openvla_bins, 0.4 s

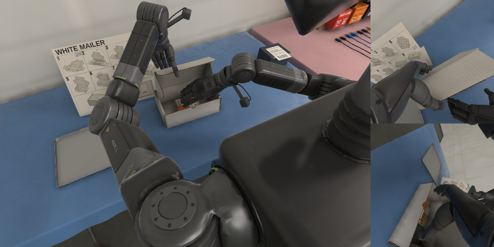R 59 -90 796, -12 20 97, -95 26 -17, 96, tips 15 -19 119, 21 113 120, 4 113 121, -13 114 118, -28 110 98. L -47 -199 760, 31 77 56, 30 47 -83, 96, tips 16 8 123, 21 -105 124, 4 -105 126, -13 -106 121, -28 -103 103. Base. Camera 1454, -6 -63 -77

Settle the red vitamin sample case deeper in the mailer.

103 126 160 124 129 128 255 128 128 128 128 128 128 128 128 128 128 128 128 128 128 128 128 128 128 128 128 128 255 128 128 128 128 128 128 128 128 128 128 128 128 128 128 128 128 128 128
